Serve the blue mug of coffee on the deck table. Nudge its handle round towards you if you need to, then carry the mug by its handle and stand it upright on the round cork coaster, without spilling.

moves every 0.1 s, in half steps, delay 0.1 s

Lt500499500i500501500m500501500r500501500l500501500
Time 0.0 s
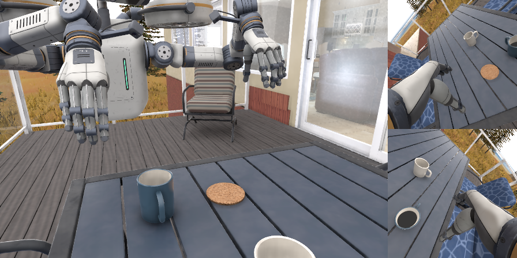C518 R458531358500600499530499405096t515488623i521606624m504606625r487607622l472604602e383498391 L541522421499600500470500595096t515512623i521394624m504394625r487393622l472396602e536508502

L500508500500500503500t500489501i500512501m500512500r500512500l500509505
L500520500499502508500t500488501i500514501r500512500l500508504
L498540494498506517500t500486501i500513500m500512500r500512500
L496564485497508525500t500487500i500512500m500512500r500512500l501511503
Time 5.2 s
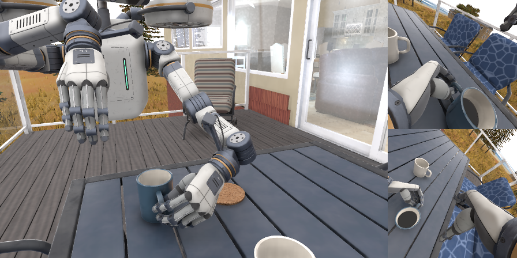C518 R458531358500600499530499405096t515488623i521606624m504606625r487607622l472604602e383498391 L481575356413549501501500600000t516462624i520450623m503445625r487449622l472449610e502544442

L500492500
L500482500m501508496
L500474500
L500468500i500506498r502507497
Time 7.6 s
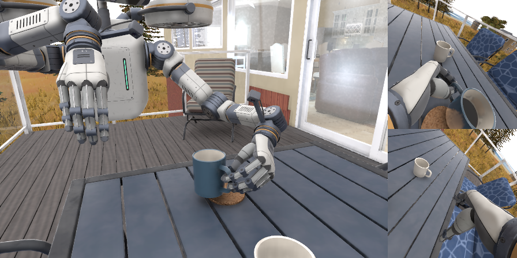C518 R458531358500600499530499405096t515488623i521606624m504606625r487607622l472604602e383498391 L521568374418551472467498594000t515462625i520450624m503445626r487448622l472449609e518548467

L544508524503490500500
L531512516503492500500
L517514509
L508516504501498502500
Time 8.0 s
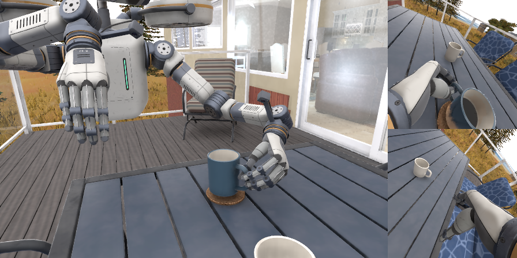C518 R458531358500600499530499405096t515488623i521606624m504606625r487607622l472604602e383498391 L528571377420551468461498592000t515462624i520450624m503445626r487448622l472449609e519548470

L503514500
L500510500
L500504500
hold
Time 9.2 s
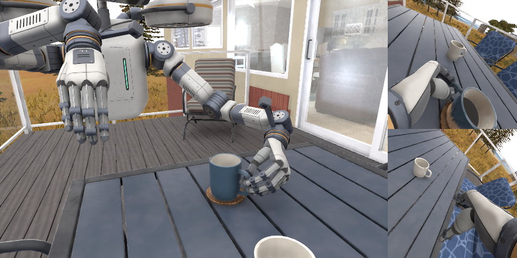C518 R457531358500600499530499405096t515488623i521606624m504606625r487607622l472604602e383498391 L529574377420551467461498592004t515464625i520448624m503443626r487447622l472448609e519548469

Lt500509500i500488501m500490500r500488500l500485500
Lm500492500r501490500
Lt500504500i501492501m501496500r501492500
Ll501496500
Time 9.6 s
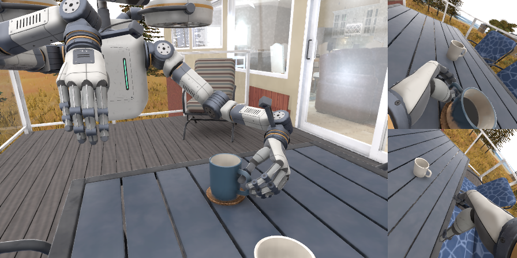C518 R457531358500600499530499405096t515488623i521606624m504606625r487607622l472604602e383498391 L529574377420551467461498592022t515472625i520436625m504434626r487436622l472433609e519548469

hold
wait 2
L503502500
L507502505
L511502511
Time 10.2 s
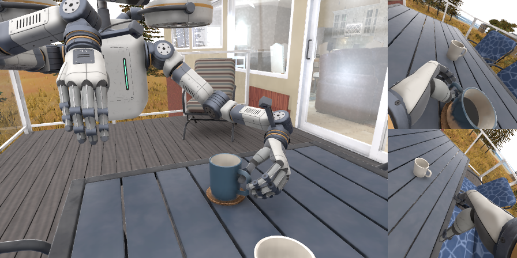C518 R457531358500600499530499405096t515488623i521606624m504606625r487607622l472604602e383498391 L529574377420551467461498592022t515472625i521435625m504434626r487434622l473432610e519548469

L519502518
L527496525
L531486529t500505500i500495500m500495500r500495500l500495500
L529470536t500517500i500483500m500484500r500485500l500483500
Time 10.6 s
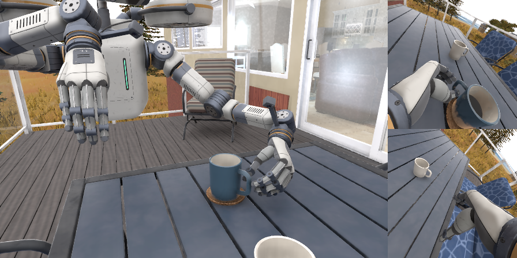C518 R458531358500600499530499405096t515488623i521606624m504606625r487607622l472604602e383498391 L534574382420551467461498592022t515472625i521435625m504434626r487434622l473432610e521546471

L523454538t500528500i500472500m500474500r500477501l498474497
L515440542t500532499i500469500m500467500r500466500l498472493
L511432543t500525498i500479499m500475499l500482493
L508432542i500490499r500485498l501491495
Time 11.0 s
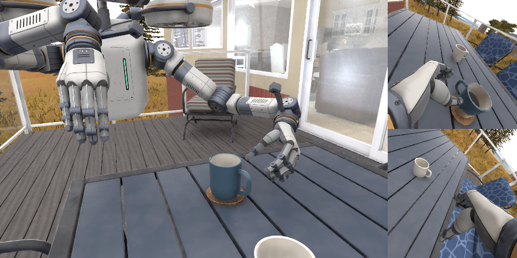C518 R458531358500600499530499405096t515488623i521606624m504606625r487607622l472604602e383498391 L538563390421551467461498592088t515504625i521401626m504402626r487402623l471401605e525544480

L506438536i500495499
L504454528
L504468518
L502486509
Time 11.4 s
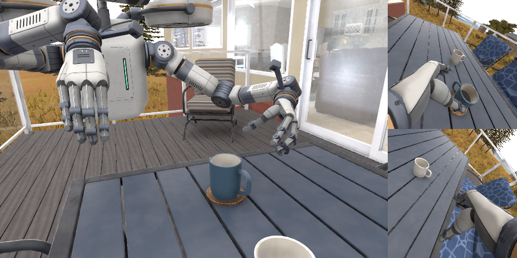C518 R457531358500600499530499405096t515488623i521606624m504606625r487607622l472604602e383498391 L540551398421551467461498592096t515512623i521394624m504394625r487393621l473399604e527541486

hold
hold
hold
hold
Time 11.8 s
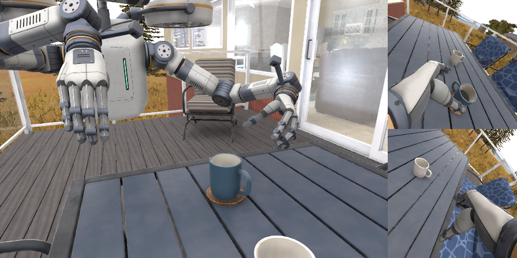C518 R458531358500600499530499405096t515488623i521606624m504606625r487607622l472604602e383498391 L540550398420551467461498592096t515512623i521394624m504394625r487393621l473399604e527541486

hold
hold
hold
hold
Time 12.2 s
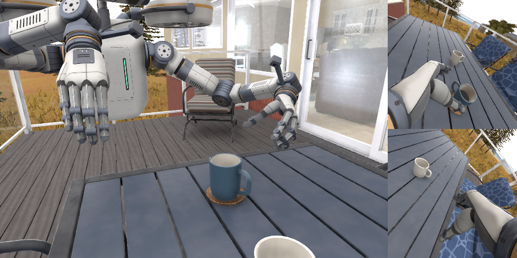C518 R458531358500600499530499405096t515488623i521606624m504606625r487607622l472604602e383498391 L540550398420551467461498592096t515512623i521394624m504394625r487393621l473399604e527541486

hold
hold
hold
hold
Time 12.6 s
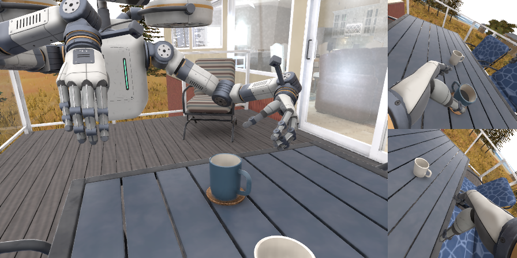C518 R458531358500600499530499405096t515488623i521606624m504606625r487607622l472604602e383498391 L540550398420551467461498592096t515512623i521394624m504394625r487393621l473399604e527541486

done
